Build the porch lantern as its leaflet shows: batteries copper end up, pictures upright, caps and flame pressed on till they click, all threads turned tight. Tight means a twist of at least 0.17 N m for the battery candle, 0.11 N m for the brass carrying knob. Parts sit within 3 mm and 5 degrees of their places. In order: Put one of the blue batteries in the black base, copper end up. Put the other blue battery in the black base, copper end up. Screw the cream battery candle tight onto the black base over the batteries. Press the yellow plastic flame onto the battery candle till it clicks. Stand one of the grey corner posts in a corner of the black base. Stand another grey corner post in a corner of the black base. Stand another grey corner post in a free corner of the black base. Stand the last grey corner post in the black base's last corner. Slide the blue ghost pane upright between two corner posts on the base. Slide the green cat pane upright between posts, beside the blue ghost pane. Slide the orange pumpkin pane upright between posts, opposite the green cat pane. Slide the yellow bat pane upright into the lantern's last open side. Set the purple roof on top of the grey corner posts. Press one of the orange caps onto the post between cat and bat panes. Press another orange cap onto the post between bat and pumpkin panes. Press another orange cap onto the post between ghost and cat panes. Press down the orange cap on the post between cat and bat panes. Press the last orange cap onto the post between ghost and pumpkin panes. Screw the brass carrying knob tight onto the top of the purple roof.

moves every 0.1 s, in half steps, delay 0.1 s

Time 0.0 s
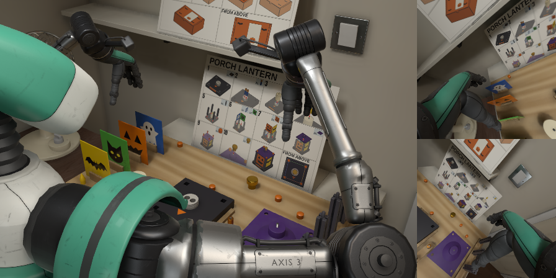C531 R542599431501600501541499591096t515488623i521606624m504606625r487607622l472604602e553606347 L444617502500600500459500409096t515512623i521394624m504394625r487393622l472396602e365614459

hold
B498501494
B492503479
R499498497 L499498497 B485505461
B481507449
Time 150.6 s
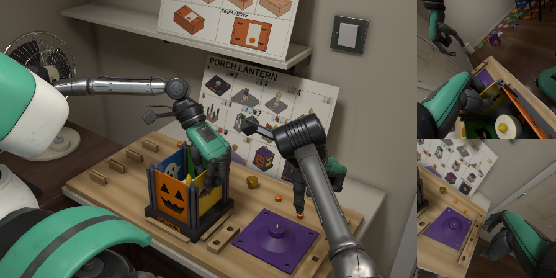C531 R547628406500600501562500579040t515519624i524574626m507574625r490540566l479540559e538600303 L498646440499600498428501569000t515462625i522448626m504447625r488452622l472451609e400597459

L501512498
hold
hold
hold
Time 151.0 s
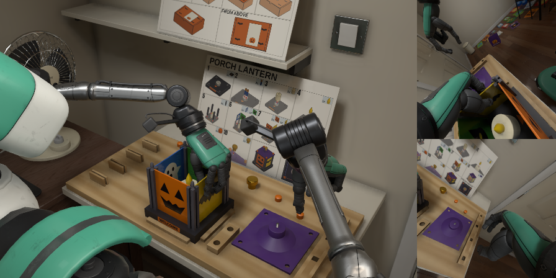C531 R547627406500600501562500579040t515519624i524574626m507574625r490540566l479540559e538600303 L498650440499600498428501569000t515462625i522448626m504447625r488452622l472451609e400598459

Rt500495500i500505500m500506500 Lt500495499i499503499r500501500
Rt500490500i499510500m500510500 Lt499500500i500499500r500501500
Lt500501500m500499500r500499500l500499500
R499502502 Lt500501499i500498500m500498500r500498500l500498500
R494512511i500502500 L499498502t500501499i500496500m500497500r500497500l500497500
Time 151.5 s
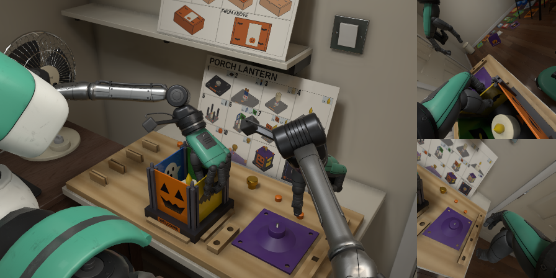C531 R547627406500600501562500579056t515511624i523583626m507583625r490540566l479540559e538600303 L498650440499600498428501569001t515464626i521448626m504447625r487452622l472451609e400598459

R491526522500498500500 L499494502t500502500i501492502m500496500r500496500l500496500
R486546538 L500474500t500507499i500485499m500491500r500486501l499488500
R480560550500498500500 L500450500t500511499i500483499m500486500r500481501l500484500
R478568556500496500500 L497424501500498500500t500514500i500484499m500485501r500480500l500481501
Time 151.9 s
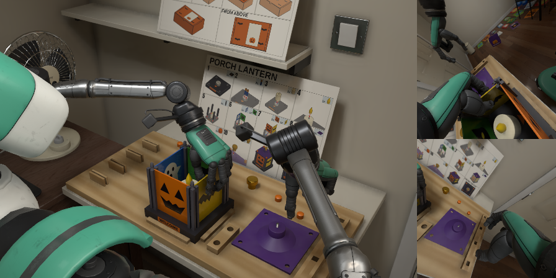C531 R544635412500600500561500579060t515509624i523584626m507584625r490540566l479540559e539602307 L498646440500600498428501569014t515469625i521440627m504439624r487441623l472442609e400597459

R478568556500496500500 L490410505500494500500t500510500i500488500m500488501r500489499l500487501e492456499
R478568556502496501500 L462430526500480500500i500494500m500495501r500494499l501491500e453458508
R477564552 L433460546500464500500m500498500e411472516
R482554536501498498500 L416484560500454500500e393484514
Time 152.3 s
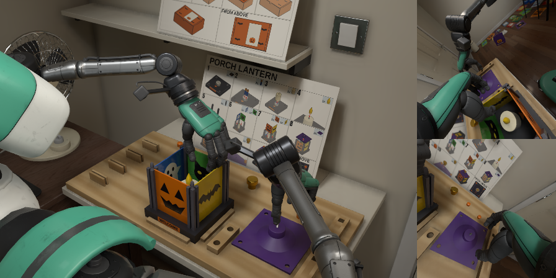C531 R541647422499600500559500581060t515509624i523584626m507584625r490540566l479540559e541607318 L495632443500600498423501564039t515480625i521426626m504426626r487426622l472425610e396590459

R490542520 L414490561500452500500l500499500e391486506
R498522508 L414490561501452503500
L417492558501452503500
L417492558500452500500
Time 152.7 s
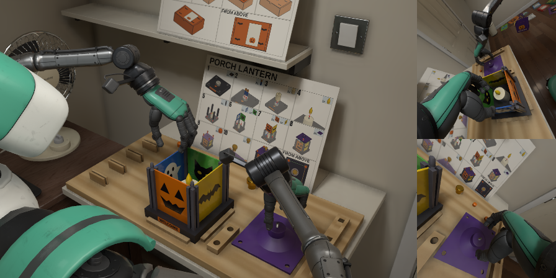C531 R538657428500600500558500581060t515509624i523584626m507584625r490540566l479540559e541611324 L475629457500600499405500530040t515481624i521425626m504425625r487425622l473423609e372587461

L416492561500452500500
L416492561501452503500e419500472
L416492560501452503500e425502472
L416492560501452503500e428508469
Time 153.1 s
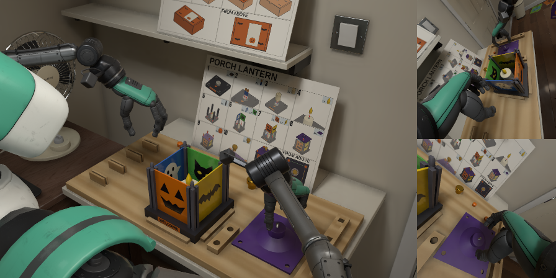C531 R538657428500600501558500581060t515509624i523584626m507584625r490540566l479540559e541611323 L457627470500600500400500494040t515481624i521425626m504425625r487425622l473423609e353587457

L421494557501456503500e438510470
L441506542501466503500e457512478
L464516528500478500500e473510485
L483514514
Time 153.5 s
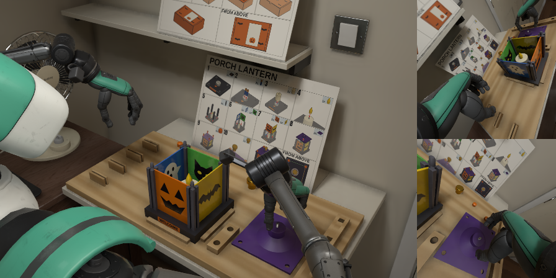C531 R538656428500600501558500581060t515509624i523584626m507584625r490540566l479540559e541611323 L442627480500600500406500466040t515481624i521425626m504425625r487425622l473423609e340590451

hold
L500500500501500503500
hold
hold
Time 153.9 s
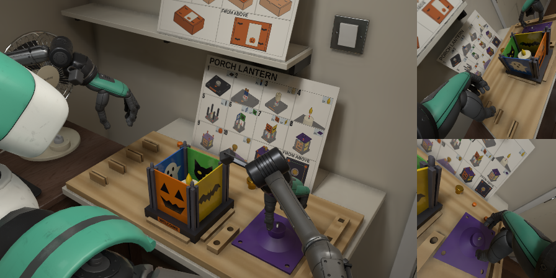C531 R538657428500600501558500581060t515509624i523584626m507584625r490540566l479540559e541610323 L441629481499600500407499463040t515481624i521425626m504425625r487425622l473423609e338590450

R500512500t500503500i500498500m500497500
R500524500t500506500i500496500m500495500
R498532499
R500532500t500505500i500496500m500495500
